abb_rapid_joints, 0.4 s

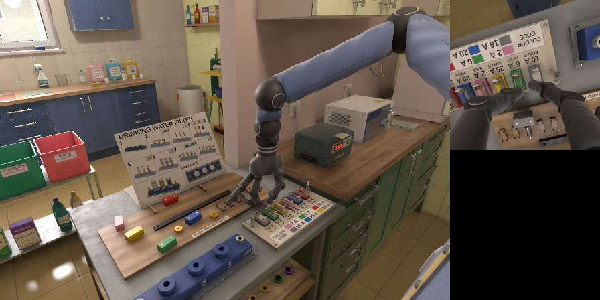R joints 116 42 -122 122 -68 9 92, 648 -228 67, 0 0 -100, 27 96 0, 64, tips 0 -15 176, 15 15 178, -15 129 153. Torso joints 675. Base. Camera 107 310 596, 75 -52 -41, -59 -81 -4
MoveAbsJ [115.9,41.9,-122.4,121.6,-68.3,8.6,91.7], vmax, fine, tool0;
g_MoveTo 64.2;
Set_thumb [0.0,-15.0,175.9];
Set_index [15.2,14.6,177.6];
Set_middle [-15.2,128.7,153.1];
Set_torso [675.4];
Set_base [0.0,0.0,0.0];

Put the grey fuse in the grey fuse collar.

MoveAbsJ [118.2,40.3,-124.6,118.0,-67.0,11.4,57.4], vmax, fine, tool0;
g_MoveTo 64.5;
Set_thumb [0.0,-14.9,175.9];
Set_index [15.2,14.5,177.6];
Set_middle [-15.2,128.4,153.4];
Set_torso [676.2];
Set_base [-0.2,-0.1,0.0];
